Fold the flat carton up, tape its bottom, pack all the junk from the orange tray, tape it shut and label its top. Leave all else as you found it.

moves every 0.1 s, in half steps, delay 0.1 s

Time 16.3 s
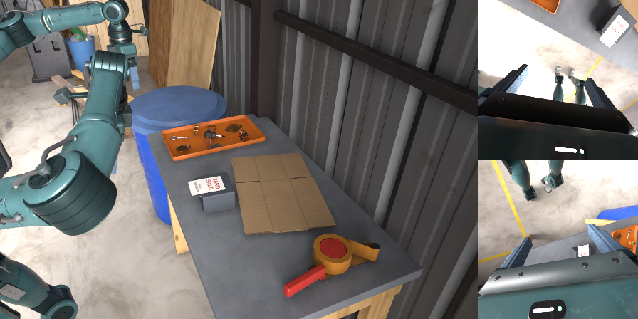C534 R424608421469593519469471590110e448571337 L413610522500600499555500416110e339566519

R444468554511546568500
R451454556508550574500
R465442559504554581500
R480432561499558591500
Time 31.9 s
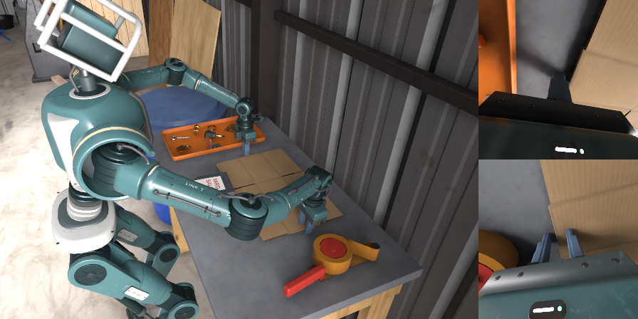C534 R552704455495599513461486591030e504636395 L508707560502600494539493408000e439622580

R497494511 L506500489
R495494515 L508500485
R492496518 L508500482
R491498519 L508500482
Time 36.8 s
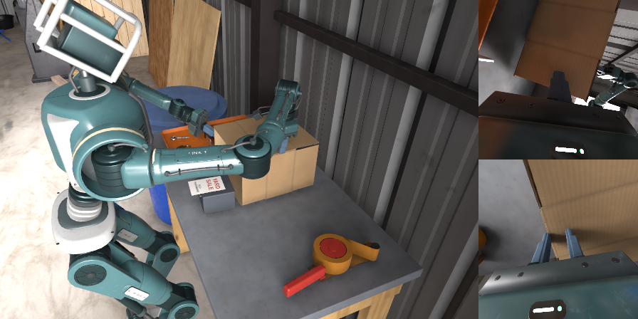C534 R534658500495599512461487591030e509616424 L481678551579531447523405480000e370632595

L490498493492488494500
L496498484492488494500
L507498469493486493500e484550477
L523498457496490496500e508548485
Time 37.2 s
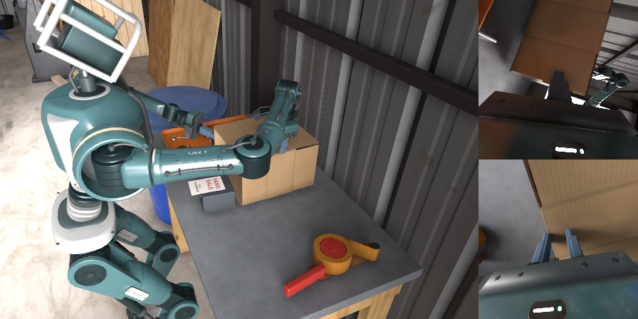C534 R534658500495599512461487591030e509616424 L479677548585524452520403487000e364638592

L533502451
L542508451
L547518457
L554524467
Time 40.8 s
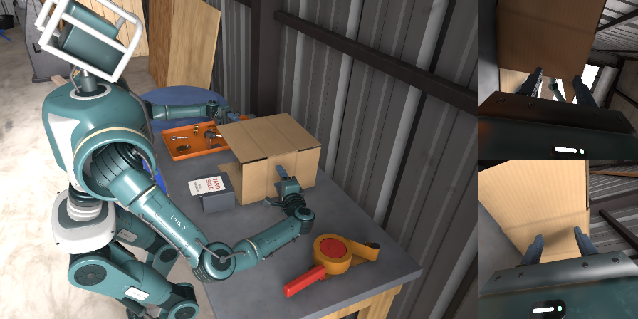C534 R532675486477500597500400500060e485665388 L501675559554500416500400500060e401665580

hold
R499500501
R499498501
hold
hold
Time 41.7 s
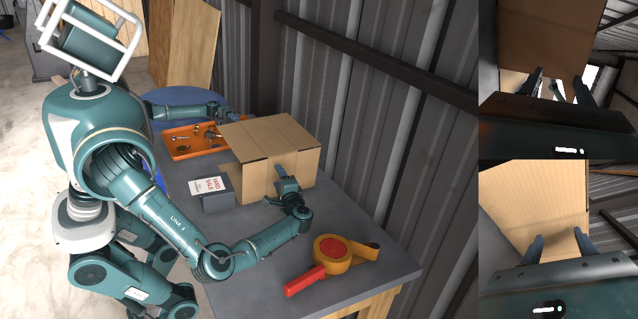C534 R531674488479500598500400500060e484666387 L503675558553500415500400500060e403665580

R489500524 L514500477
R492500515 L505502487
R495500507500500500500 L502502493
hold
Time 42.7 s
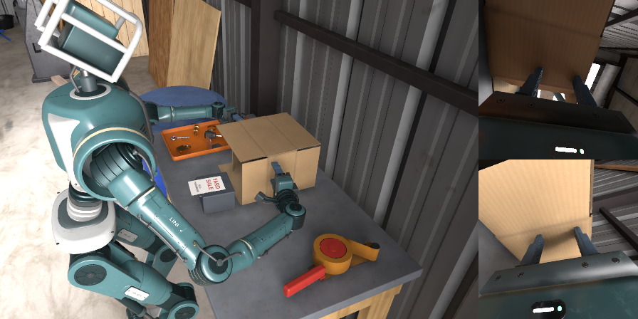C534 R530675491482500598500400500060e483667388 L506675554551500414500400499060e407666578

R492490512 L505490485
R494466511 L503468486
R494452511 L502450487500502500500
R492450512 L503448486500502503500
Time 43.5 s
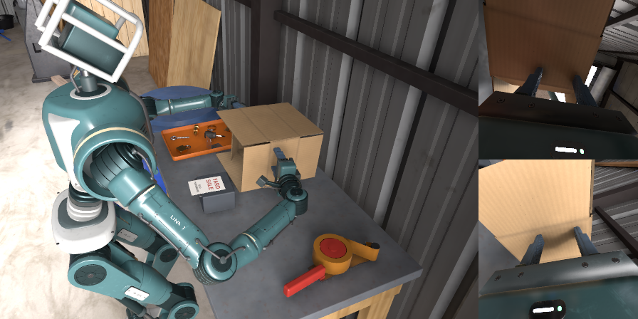C534 R530659492482501598508400502060e487661385 L506659554552502415508400503060e405661582

R499446520483494535500 L502442485486496535500
R500452521483494535500 L503448486486498535500
R500458521483494535500 L506454486484498533500
R500464521483494535500 L508460488484496533500
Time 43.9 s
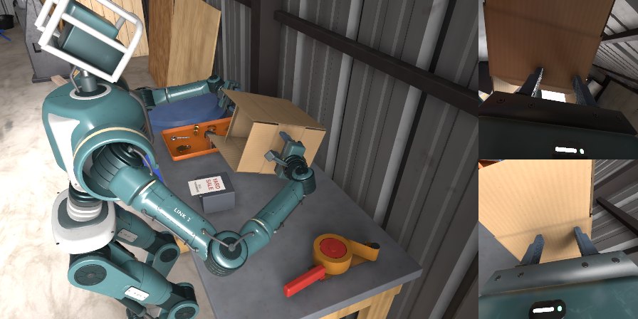C534 R532646493479506598533407513060e493652384 L506646555554507416534407513060e404654588

R502468523484494536500 L506466489484496536500
R502474523483494535500 L506472489483496535500
R502480523483492535500 L509478489483496535500
R503486524483492535500 L509482489483496535500
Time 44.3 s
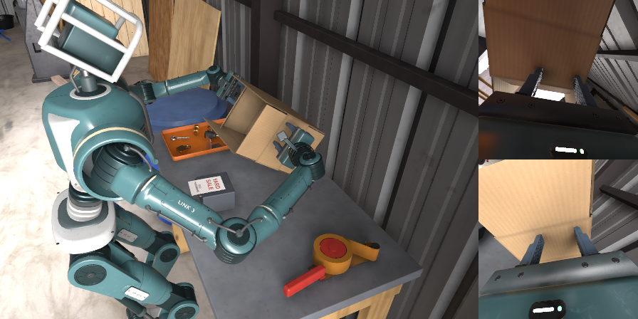C534 R535639494474511596555420524060e498645388 L507640555554512417556421524060e404648590

R502492526483494535500 L509488489483496535500
R500496524483494535500 L507496490482496533500
R500502524483494535500 L507502490482496533500
R500508524483494535500 L510508491483496535500
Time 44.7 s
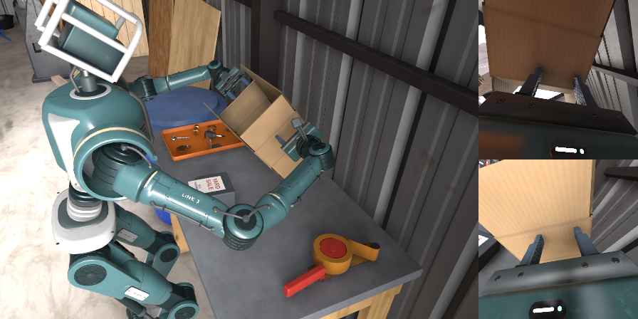C534 R538637496468515593572440535060e502641393 L508637556553516417572440535060e406644592

R499514523483494535500 L509514489482494533500
R499520523483494535500 L506520489482494533500
R499526523482494533500 L506524489482494533500
R498528521480494535500 L508528488482494533500
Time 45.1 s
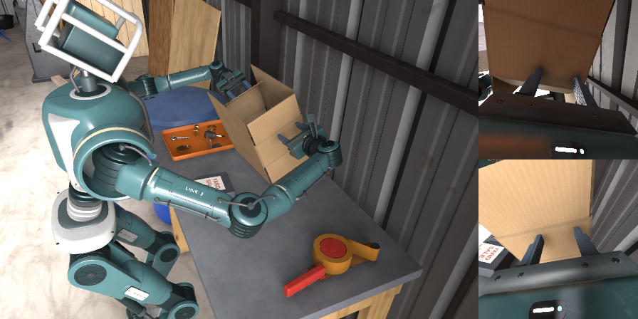C534 R540640498461518590583465543060e504639400 L508640557551519416583465543060e407643592

R496532520482494533500 L508534488482494533500
R495540518482494533500 L505540487482494533500
R494534517486496526500 L503536486483496526500
R491516517494498514500
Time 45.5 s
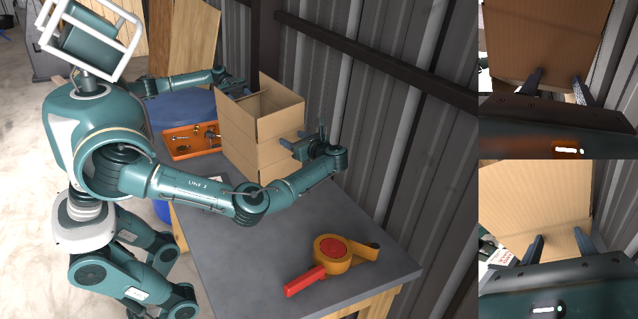C534 R542647499453520586587492549060e506638409 L508647557549520415587492549060e407644591

R489502515498498504500
L506500486
L506502486500498500500
R489502515 L506504486
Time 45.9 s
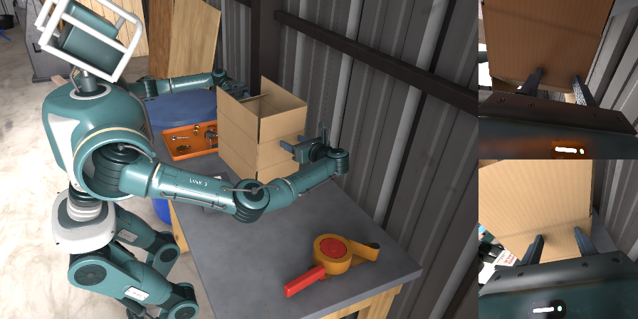C534 R542650499452520585587499549060e506638411 L508649557548520415587499549060e407644591

R488516514 L506516486
R488532514499498501500 L506532486499498501500
R489544515 L506548486
R489548515 L506552486
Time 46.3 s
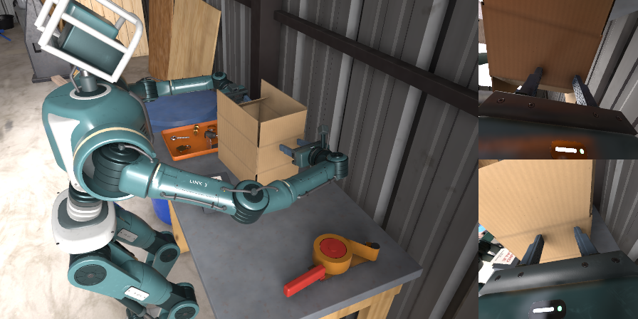C534 R542654499452520585587500549060e506639411 L508654557548520415587500549060e407646591

R488540514 L506542486
R488528514 L506530486
R489522515 L506524486
R489526515 L506526486
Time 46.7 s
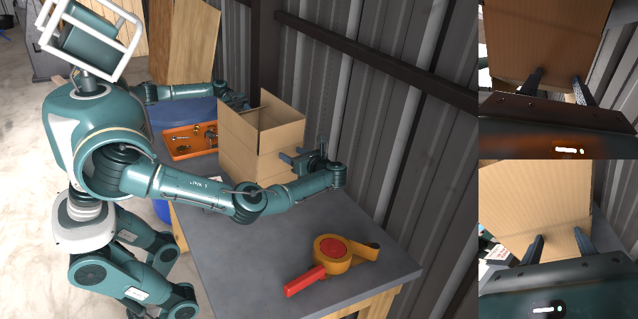C534 R542661500452519585587500549060e505643414 L508661557549519415587500550060e407649589

R490528512 L509522483
hold
R491516514497498500500
R491514514
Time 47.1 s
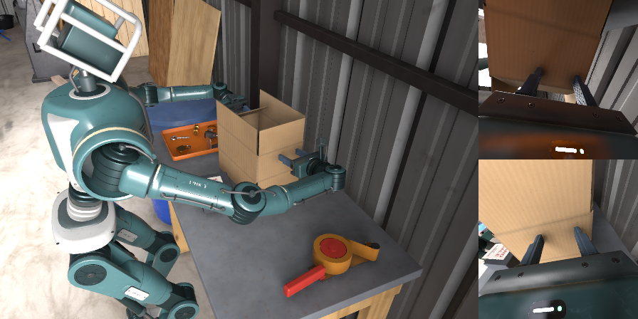C534 R542663500452518586587500549059e504644415 L507663557548519415587500549060e408650588

hold
R491512511 L506508486
R489502497 L493496493
R487488482e494508467 L477484502
R490474468 L467472514
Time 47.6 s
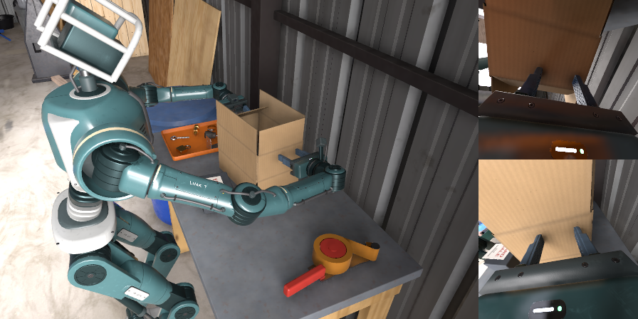C534 R541663499451519585587500549060e504644413 L507663557548519414587500549060e407650589

R496470463 L462470521
R497482476 L477482513
hold
L500500500
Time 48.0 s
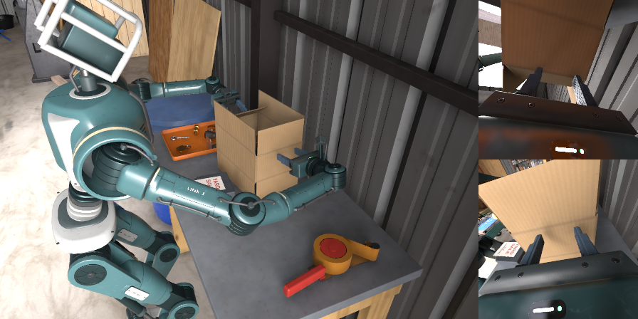C534 R540658493451520585587500550060e503644406 L500658560549520415587500550060e400647592

hold
hold
R500492500e500492500 L500492500e501490501
R500476500e500476500 L500476500e501474501
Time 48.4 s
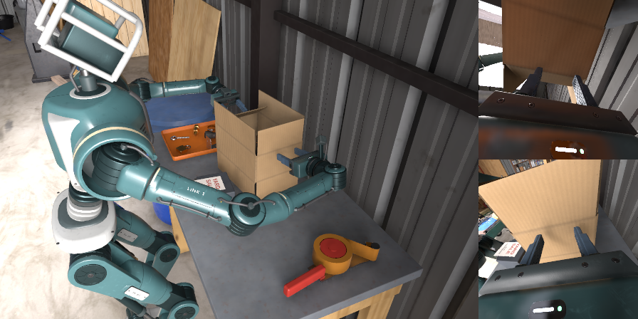C534 R540658493451520585587500550060e503644406 L500658560549519415587500550060e400647592

R500460500e500460500 L500460500e500460500
R500450500e501452499 L500450500e500454500
R500446500e501452499 L500446500e501452501
R500452500e500456500 L500450500e501454501
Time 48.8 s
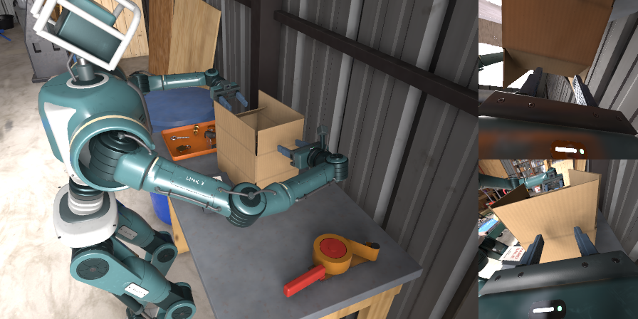C534 R540648493451520585587500550060e503637406 L500648560549519415587500550060e400639592

R501456499e500456500 L500456500e500456500
R500456500e500456500 L500458500e500456500
R500460500e500458500 L499460501e500458500
R500472500e499464501 L499472501e501464499
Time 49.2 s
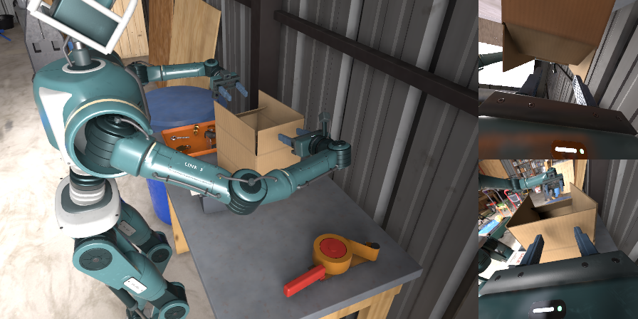C534 R540638493451520585587500550060e503627406 L500638560549519415587500550060e400629592

Re500480503 L501488501e501480499
hold
hold
hold
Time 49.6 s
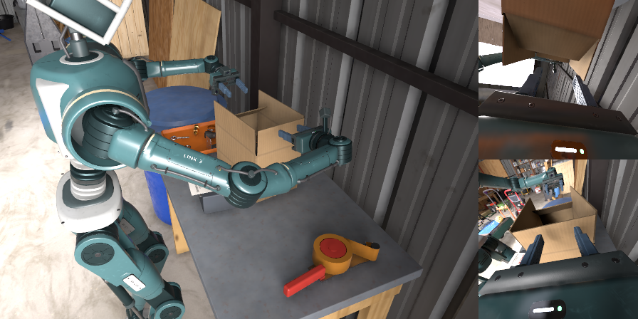C534 R540636493451520585587500550060e503622406 L501636560549520415587500550060e400625592

hold
R496458501493492469540 L499500501504500502470
R490422504486484437540 L500498503507500505500
R484416506483478426540 L498496504507500505500
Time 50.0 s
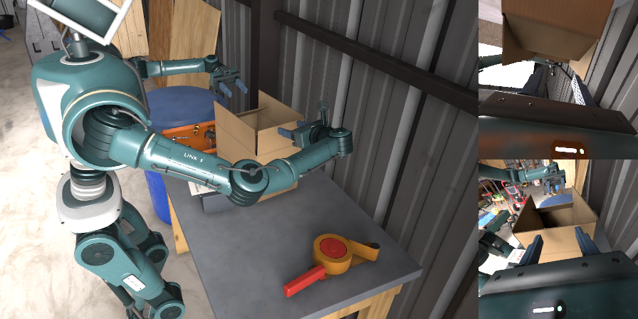C534 R539630493451530582584488554067e504620405 L501636560549521415587500550052e400624592

R478444509481472428538 L498496504507500505500
R474462510480466431500 L501494507510500505500
R468476513479462433500 L500490508510500505500
R464490514477458437500 L498490507507500505500
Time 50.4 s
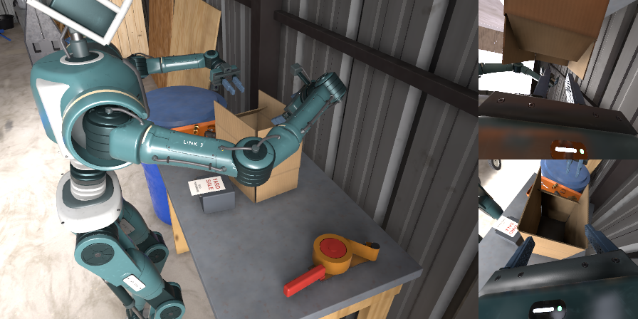C534 R534619495461564566555459573103e508605404 L500635561548528417587500550030e400622593

R465502515476456441500e507448529 L501492507507500505500
R467510514473450446500 L501492507508500503500
R470516511470448449500 L500490508510500505500
R473518509468444453500 L498492507508500506500
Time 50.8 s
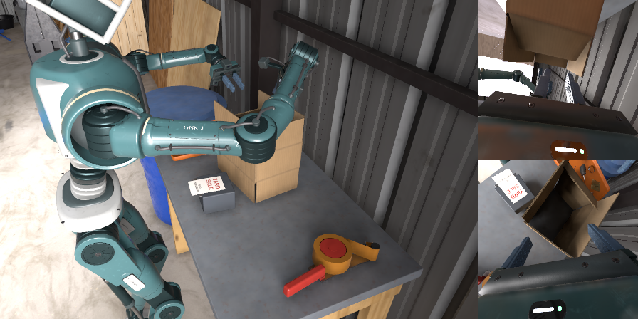C534 R526620498476589540507461592110e509595410 L500633563547535419587500550030e401619594

R477516505465444459500 L500494506507500505500
R484514501461442463500 L501496504507500505500
R493510498463446469500 L501498504507500505500
R497504497475466482500 L500498503
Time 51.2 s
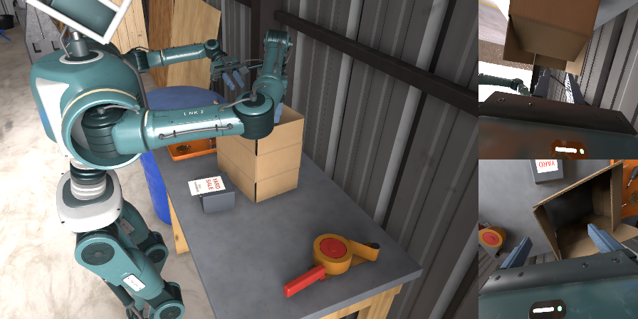C534 R522623499495600507459491591110e509588422 L500632564545541421587500550030e402617594

L500500500503500500500
hold
R500500500500500500500
hold
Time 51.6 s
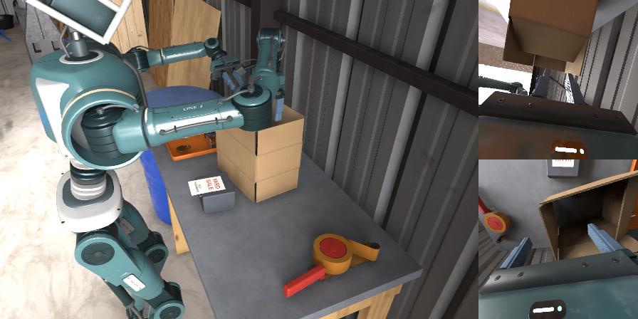C534 R522624499500600500450500587110e508585427 L500632564545543422587500550030e402616595

R500504503 L502502496
R500524503501498501500 L511516468500496500500
R497544503501494501500 L524534440500494500500
R497552503500494500500 L529540430500494500500
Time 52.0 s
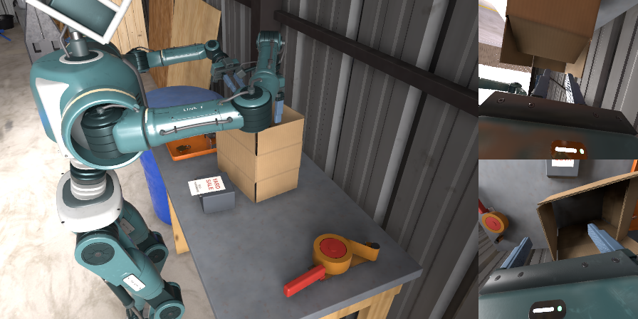C534 R522627499500600500449500586110e508586427 L502634560547543422586500551030e402617594

R497548506500494500500e501516501 L527540432500494500500
R494536511 L525538442
R491526514501498499500 L523536454
R489518518 L518534467
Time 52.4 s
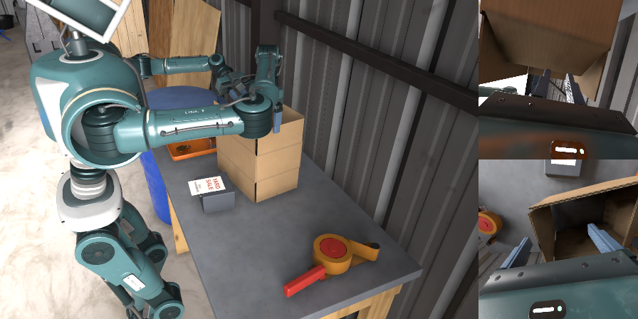C534 R521636501500600500446500584110e508591427 L508642546549543424584500554030e405621592

R485512522 L517532474500498500500
R480508532 L512526481
R476512539 L508524488
R473518541 L506518492
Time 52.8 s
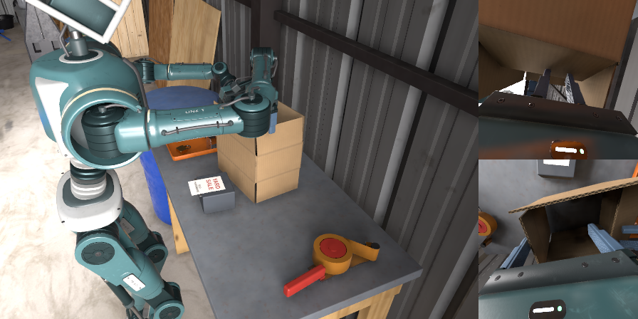C534 R518639506501600500446500584110e508592431 L511648541550542424584500555030e408625589

R474524540 L503514494
R476530536 L502510496
R479536533
R480542529
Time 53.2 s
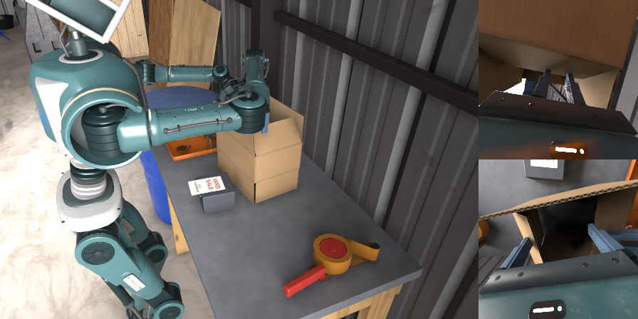C534 R513643514501600500446501584110e506594439 L511650540550542424584500555030e409626588

R483546523
R488548516
R492548512 L498500504
R494542508e497518506 L486488526494500497500
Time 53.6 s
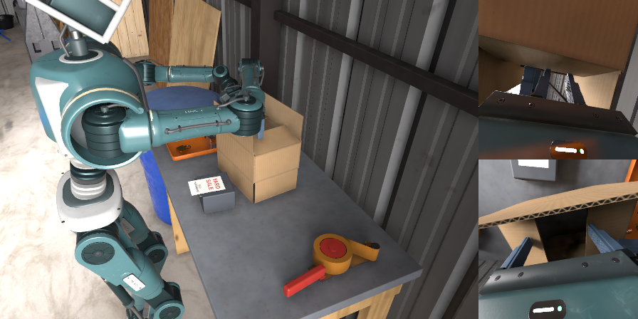C534 R510652518501600500446500584110e504599443 L511650540549543424584500555030e409626588

R496532504e499512501 L469476552492500494500
R497518503e500504500 L457468580488500492500
L459462594482500489500e458488514
L504472591479502486500e510502496
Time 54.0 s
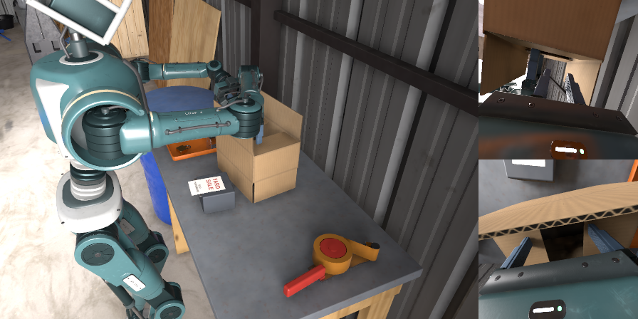C534 R509657519501600500446500584110e503601444 L505645553552535422584500555030e402626591

L553484573478502485500e568514476
L577494527482502489500
L576498485489500494500
L563500456
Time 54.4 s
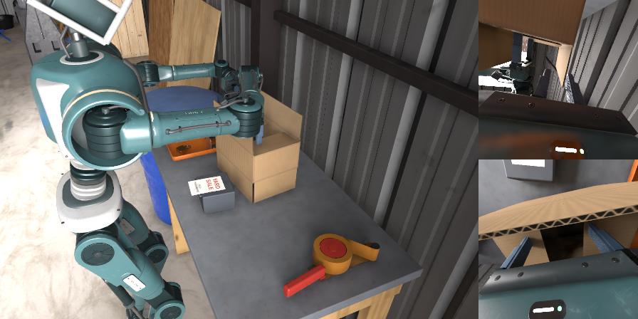C534 R509657519501600500446500584110e503600444 L514642564553519417584500554030e412627588

L546500450
L526500466
L509500486
hold
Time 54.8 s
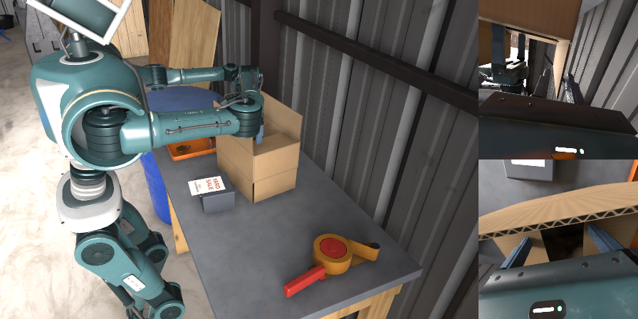C534 R509657519501600500446500584110e503601444 L522642556554517417584500554030e420629583

hold
L500500500501500499470
L497502500503500494500
L492502497512500481500
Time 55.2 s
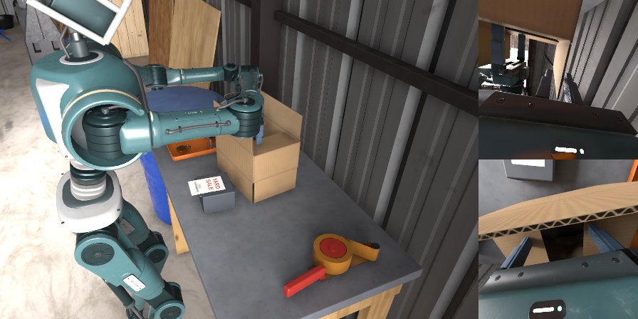C534 R509657519501600500446500584110e503601444 L522642556554518417584499554020e420629583

L486504491521500467500
L479506486527500459500
L479510484529500455500
L482512484532500452500
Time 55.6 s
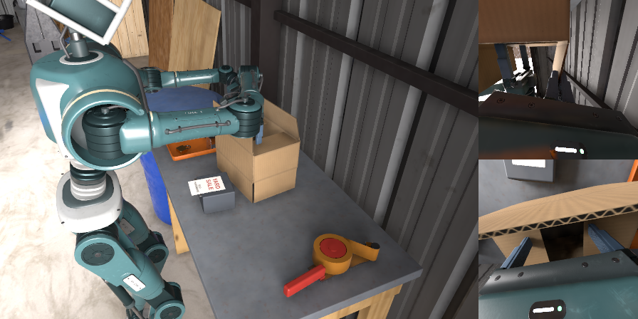C534 R509657519500600500445500584110e503601444 L519642554558516420580470551003e414632584

L484516485532498452500e460522498
L485518484533498451500
L486520485533498451500
L488522487533496448500
